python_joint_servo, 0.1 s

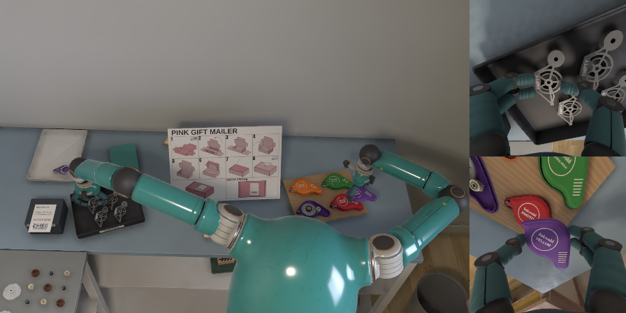R joints 94 66 -69 114 -92 88 -83, 458 -182 82, 2 -3 -100, 89 -46 3, 66, tips 0 -42 145, 12 39 146, -12 44 147. L joints 76 111 -120 58 -28 55 -144, 212 786 14, 1 0 -100, 14 -99 0, 35, tips 0 27 129, 12 -25 130, -12 -25 130. Torso joints 424. Base. Camera -694 84 1652, 61 11 -79, 22 -98 3
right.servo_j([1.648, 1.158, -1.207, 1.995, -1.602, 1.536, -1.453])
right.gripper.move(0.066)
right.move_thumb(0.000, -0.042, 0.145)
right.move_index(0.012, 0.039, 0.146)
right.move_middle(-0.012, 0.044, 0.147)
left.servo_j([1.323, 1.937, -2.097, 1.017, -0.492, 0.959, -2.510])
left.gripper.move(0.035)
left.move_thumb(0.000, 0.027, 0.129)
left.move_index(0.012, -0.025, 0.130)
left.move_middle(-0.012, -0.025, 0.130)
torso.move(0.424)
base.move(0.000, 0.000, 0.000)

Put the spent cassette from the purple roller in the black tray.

right.gripper.move(0.051)
right.move_thumb(0.000, -0.029, 0.144)
right.move_index(0.012, 0.028, 0.145)
right.move_middle(-0.012, 0.035, 0.146)
left.servo_j([1.320, 1.931, -2.101, 1.006, -0.471, 0.966, -2.523])
left.gripper.move(0.030)
left.move_thumb(0.000, 0.025, 0.129)
left.move_index(0.012, -0.022, 0.129)
left.move_middle(-0.012, -0.023, 0.130)
